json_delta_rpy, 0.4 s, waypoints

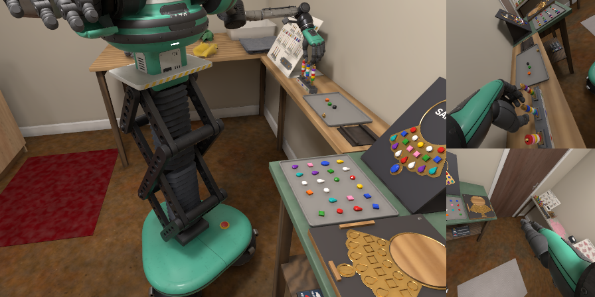R 342 -377 1263, 0 0 -100, 100 0 0, 30, tips 55 104 74, 27 143 97, 5 153 102, -18 145 97, -40 123 85. L 107 690 921, 0 0 -100, -95 32 0, 25, tips 15 -26 124, 21 -67 126, 4 -65 125, -12 -63 122, -27 -65 109. Base. Camera 799 -507 1334, -62 57 -55, 70 72 -4

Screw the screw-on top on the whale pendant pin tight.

{"right": {"position": {"x": 0.2, "y": -0.2, "z": -0.2}, "index": {"index_x": 0.1, "index_y": 0.1, "index_z": -0.1}, "middle": {"middle_x": 0.0, "middle_y": 0.1, "middle_z": -0.8}, "ring": {"ring_x": -0.2, "ring_y": -0.2, "ring_z": 0.4}, "little": {"little_x": -0.1, "little_y": 0.0, "little_z": 0.0}}, "left": {"position": {"x": -2.6, "y": -1.8, "z": -2.2}, "rotation": {"roll": 0.0, "pitch": 0.2, "yaw": 36.0}, "thumb": {"thumb_x": 0.0, "thumb_y": -1.0, "thumb_z": 0.0}, "index": {"index_x": 0.0, "index_y": 0.1, "index_z": -0.1}, "middle": {"middle_x": 0.0, "middle_y": -2.0, "middle_z": 0.0}, "ring": {"ring_x": 0.0, "ring_y": -4.8, "ring_z": -0.4}, "little": {"little_x": 0.0, "little_y": -4.3, "little_z": 0.0}}}
